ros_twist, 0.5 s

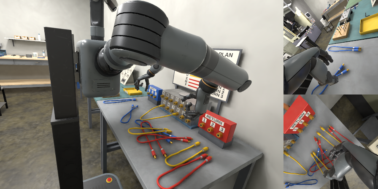R 367 -329 1055, -8 87 -49, 4 -49 -87, 48, tips 17 15 124, 26 79 125, 6 79 125, -13 40 67. L 422 190 990, -2 1 -100, 70 -71 -2, 48, tips 17 -14 124, 26 -79 125, 6 -79 125, -13 -40 66. Base. Camera -91 -737 1279, 46 83 -30, 88 -46 8

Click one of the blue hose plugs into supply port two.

right_twist: {linear: {x: 0.001, y: 0.000, z: 0.001}, angular: {x: 0.00, y: 0.00, z: 0.00}}
right_gripper: {position: 0.048}
right_thumb: {thumb_x: 0.000, thumb_y: 0.000, thumb_z: 0.000}
right_index: {index_x: 0.000, index_y: 0.000, index_z: 0.000}
right_middle: {middle_x: 0.000, middle_y: 0.000, middle_z: 0.000}
right_ring: {ring_x: 0.000, ring_y: 0.000, ring_z: 0.000}
left_twist: {linear: {x: 0.000, y: 0.001, z: 0.001}, angular: {x: 0.00, y: 0.00, z: 0.00}}
left_gripper: {position: 0.048}
left_thumb: {thumb_x: 0.000, thumb_y: 0.000, thumb_z: 0.000}
left_index: {index_x: 0.000, index_y: 0.000, index_z: 0.000}
left_middle: {middle_x: 0.000, middle_y: 0.000, middle_z: 0.000}
left_ring: {ring_x: 0.000, ring_y: 0.000, ring_z: 0.000}
cmd_vel: {linear: {x: 0.000, y: 0.000}, angular: {z: 0.249}}
